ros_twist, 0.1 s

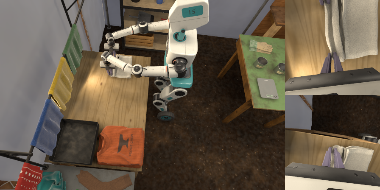R 612 -81 815, -5 0 -100, -100 -2 5, 11. L 612 118 815, -5 0 -100, -100 -2 5, 11. Base. Camera 310 1064 2304, -1 -46 -89, -99 -9 6

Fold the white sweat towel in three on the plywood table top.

right_twist: {linear: {x: -0.008, y: 0.003, z: -0.002}, angular: {x: 0.00, y: 0.00, z: 0.00}}
right_gripper: {position: 0.009}
left_twist: {linear: {x: -0.001, y: 0.000, z: -0.008}, angular: {x: 0.00, y: 0.00, z: 0.00}}
left_gripper: {position: 0.010}
cmd_vel: {linear: {x: 0.000, y: 0.000}, angular: {z: 0.00}}
